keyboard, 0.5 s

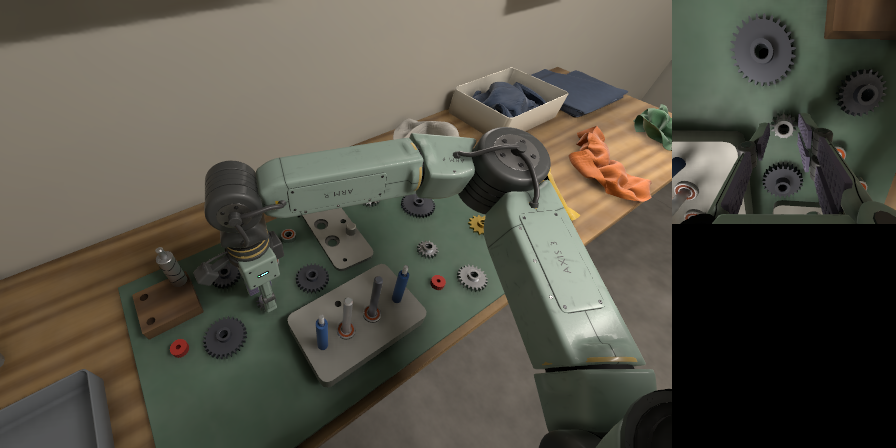R -126 536 300, 0 100 0, -54 0 84, 36. Base. Camera 1421, 1 75 66, 100 -1 0

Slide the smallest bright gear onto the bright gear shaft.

> f4 x24
